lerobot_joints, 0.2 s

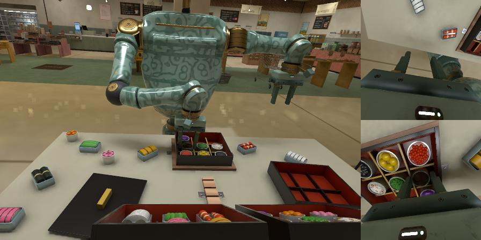R joints 54 8 -73 96 94 -128 -57, 379 15 42, 0 -2 -100, 0 -100 2, 47. L joints 115 98 -107 136 127 -113 76, 289 397 209, 0 0 -100, 0 -100 0, 52. Torso joints 358. Base. Camera 1019 -78 447, -90 8 -42, 6 100 7
{"right_j1.pos": 53.5, "right_j2.pos": 7.5, "right_j3.pos": -72.8, "right_j4.pos": 95.6, "right_j5.pos": 94.1, "right_j6.pos": -128.4, "right_j7.pos": -56.7, "right_grip.pos": 43, "left_j1.pos": 114.7, "left_j2.pos": 97.8, "left_j3.pos": -107.4, "left_j4.pos": 136.1, "left_j5.pos": 126.7, "left_j6.pos": -113.4, "left_j7.pos": 76.1, "left_grip.pos": 47, "t1.pos": 357.9, "forward.pos": 0.0, "left.pos": 0.0, "turn_left.pos": 0.0}

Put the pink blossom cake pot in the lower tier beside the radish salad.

{"right_j1.pos": 59.0, "right_j2.pos": 3.2, "right_j3.pos": -78.9, "right_j4.pos": 90.4, "right_j5.pos": 102.5, "right_j6.pos": -135.4, "right_j7.pos": -48.3, "right_grip.pos": 43, "left_j1.pos": 114.7, "left_j2.pos": 97.8, "left_j3.pos": -107.4, "left_j4.pos": 136.0, "left_j5.pos": 126.6, "left_j6.pos": -113.4, "left_j7.pos": 76.1, "left_grip.pos": 47, "t1.pos": 357.9, "forward.pos": 0.0, "left.pos": 0.0, "turn_left.pos": 0.0}
